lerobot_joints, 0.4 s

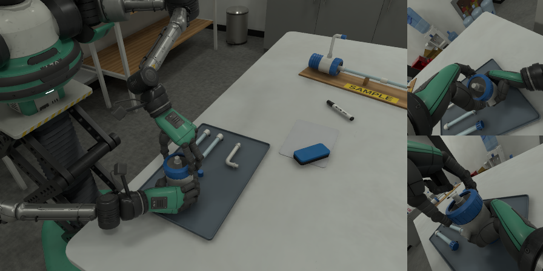R joints 22 25 -35 89 96 -33 4, 492 33 52, -18 93 -33, 98 19 2, 43, tips 15 17 123, 21 76 124, 4 75 125, -13 80 121, -27 83 109. L joints 102 31 -108 112 51 -69 90, 495 17 128, -3 -3 -100, -100 4 3, 67, tips 15 -7 125, 24 -90 126, 6 -87 125, -10 -41 58, -21 -40 53. Torso joints 229. Base. Camera 858 -426 667, -42 66 -63, 86 51 -4
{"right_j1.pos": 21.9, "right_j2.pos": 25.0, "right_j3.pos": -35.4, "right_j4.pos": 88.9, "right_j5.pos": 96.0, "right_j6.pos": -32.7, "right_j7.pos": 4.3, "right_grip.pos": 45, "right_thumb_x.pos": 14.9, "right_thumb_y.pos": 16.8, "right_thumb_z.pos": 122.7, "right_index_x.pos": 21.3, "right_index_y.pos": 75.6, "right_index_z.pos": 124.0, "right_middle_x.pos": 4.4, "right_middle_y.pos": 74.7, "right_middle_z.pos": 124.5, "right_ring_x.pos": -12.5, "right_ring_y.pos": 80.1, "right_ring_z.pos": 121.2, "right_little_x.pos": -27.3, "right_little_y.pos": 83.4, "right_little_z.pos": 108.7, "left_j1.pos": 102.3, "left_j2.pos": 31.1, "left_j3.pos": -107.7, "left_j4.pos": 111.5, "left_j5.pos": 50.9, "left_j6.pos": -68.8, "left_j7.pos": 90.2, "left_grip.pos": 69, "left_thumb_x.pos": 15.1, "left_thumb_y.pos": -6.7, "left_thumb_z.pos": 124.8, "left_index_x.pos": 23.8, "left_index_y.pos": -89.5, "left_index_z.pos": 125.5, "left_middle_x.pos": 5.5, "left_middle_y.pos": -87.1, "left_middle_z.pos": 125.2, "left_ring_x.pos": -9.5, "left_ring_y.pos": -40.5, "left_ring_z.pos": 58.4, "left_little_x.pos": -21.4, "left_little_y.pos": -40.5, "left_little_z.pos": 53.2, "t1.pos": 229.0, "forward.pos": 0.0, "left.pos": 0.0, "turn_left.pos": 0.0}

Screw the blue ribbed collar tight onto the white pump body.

{"right_j1.pos": 22.0, "right_j2.pos": 24.7, "right_j3.pos": -35.4, "right_j4.pos": 88.2, "right_j5.pos": 96.1, "right_j6.pos": -32.9, "right_j7.pos": 3.9, "right_grip.pos": 30, "right_thumb_x.pos": 18.6, "right_thumb_y.pos": 63.0, "right_thumb_z.pos": 106.6, "right_index_x.pos": 20.4, "right_index_y.pos": 50.5, "right_index_z.pos": 119.0, "right_middle_x.pos": 4.8, "right_middle_y.pos": 58.9, "right_middle_z.pos": 117.8, "right_ring_x.pos": -12.1, "right_ring_y.pos": 70.3, "right_ring_z.pos": 119.6, "right_little_x.pos": -27.4, "right_little_y.pos": 80.3, "right_little_z.pos": 108.9, "left_j1.pos": 104.0, "left_j2.pos": 39.1, "left_j3.pos": -110.8, "left_j4.pos": 106.8, "left_j5.pos": 73.6, "left_j6.pos": -38.3, "left_j7.pos": 31.1, "left_grip.pos": 54, "left_thumb_x.pos": 17.2, "left_thumb_y.pos": -42.8, "left_thumb_z.pos": 118.6, "left_index_x.pos": 21.9, "left_index_y.pos": -68.3, "left_index_z.pos": 124.4, "left_middle_x.pos": 6.0, "left_middle_y.pos": -68.3, "left_middle_z.pos": 122.0, "left_ring_x.pos": -10.5, "left_ring_y.pos": -41.7, "left_ring_z.pos": 56.0, "left_little_x.pos": -21.3, "left_little_y.pos": -41.2, "left_little_z.pos": 51.8, "t1.pos": 230.5, "forward.pos": 0.0, "left.pos": -0.1, "turn_left.pos": 0.0}
